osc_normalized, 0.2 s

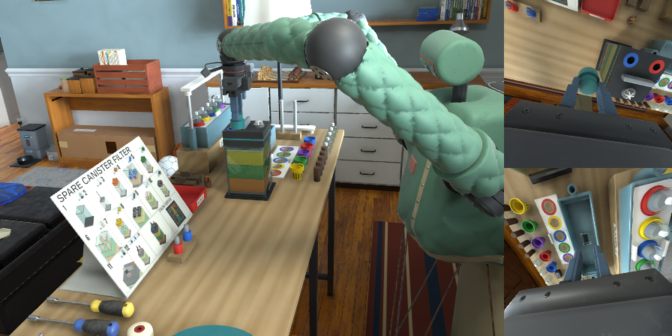R 647 -536 275, 0 0 -100, 95 -31 0, 22. L 671 -146 317, 0 0 -100, -30 -95 0, 32. Base. Camera 699 1214 717, -4 -92 -39, -100 7 -5

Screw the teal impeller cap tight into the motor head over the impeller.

[0.000, 0.000, 0.000, 0.000, 0.000, 0.000, 0.61, -0.159, -0.234, 0.066, 0.000, 0.000, 0.000, 0.53, 0.000, 0.000, 0.000]
